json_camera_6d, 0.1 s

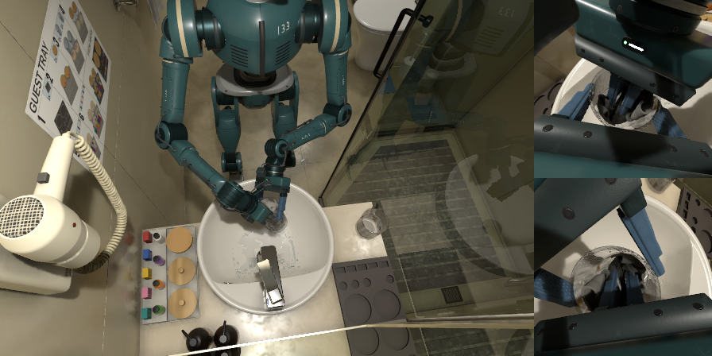R 18 128 1047, 57 39 72, 56 45 -69, 10. L 7 112 1032, -12 99 8, -74 -14 65, 82. Base. Camera 1912, 3 -42 -91
{"right": {"position": [0.018, 0.128, 1.047], "rotation": [0.594, -0.803, -0.038, 0.564, 0.450, -0.692], "gripper": 0.010}, "left": {"position": [0.007, 0.112, 1.032], "rotation": [-0.658, -0.015, -0.753, -0.744, -0.141, 0.653], "gripper": 0.082}, "base": [0.000, 0.000, 0.000]}

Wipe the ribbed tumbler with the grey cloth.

{"right": {"position": [0.012, 0.129, 1.051], "rotation": [0.816, -0.469, -0.338, 0.262, 0.821, -0.507], "gripper": 0.002}, "left": {"position": [0.008, 0.110, 1.032], "rotation": [-0.657, -0.013, -0.754, -0.746, -0.137, 0.652], "gripper": 0.073}, "base": [0.000, 0.000, 0.000]}
